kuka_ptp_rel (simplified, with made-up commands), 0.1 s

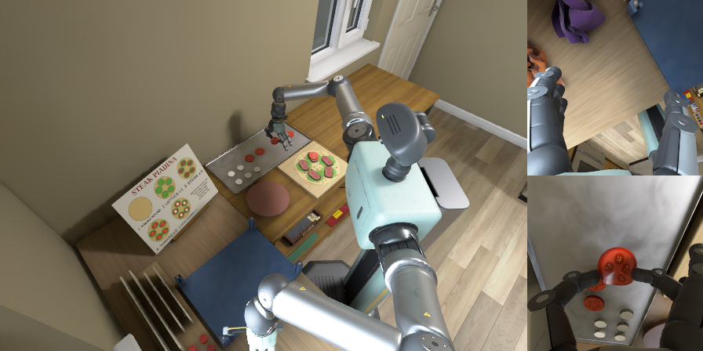R joints 62 94 -81 85 -69 2 -61, 353 -673 78, 4 -4 -100, -80 60 -5, 37, tips 0 -27 129, 23 92 137, 0 27 131, -23 92 137. L joints -24 130 24 117 -66 29 -129, 450 367 296, 0 0 -100, 0 -100 0, 126, tips 0 76 145, 23 -74 147, 0 -74 147, -23 -74 147. Torso joints 803. Base. Camera 457 543 1216, -2 -64 -77, -100 3 1

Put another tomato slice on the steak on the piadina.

R: PTP_REL {A1 2.31, A2 2.61, A3 -2.94, A4 5.13, A5 0.44, A6 -0.87, A7 2.28}
R: GRIP(21.5)
L: PTP_REL {A1 -0.01, A2 0.04, A3 0.04, A4 -0.05, A5 -0.03, A6 0.06, A7 -0.01}
